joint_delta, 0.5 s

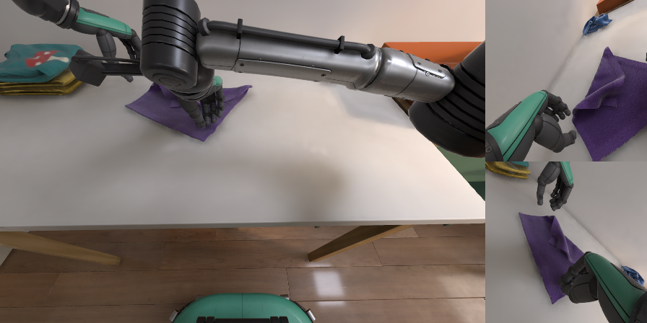R joints 112 13 -82 104 53 -92 80, 542 91 831, 5 -1 -100, 99 12 4, 0, tips 13 45 123, 22 49 125, 3 49 125, -13 51 121, -28 53 109. L joints -44 125 70 80 115 -55 -17, 686 266 869, 3 -3 -100, -80 60 -4, 30, tips 15 -24 124, 21 -69 125, 4 -70 126, -13 -69 122, -27 -72 109. Torso joints 80. Base. Head 0 32. Camera 246 0 1086, 59 0 -81, 0 -100 0

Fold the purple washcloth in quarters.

R501501502500501500498500t500499499i500501501m500502501r500500500l500500500 L463489543460594429290501t500500500i500500500m500499500r500500500l500500500 B500500500
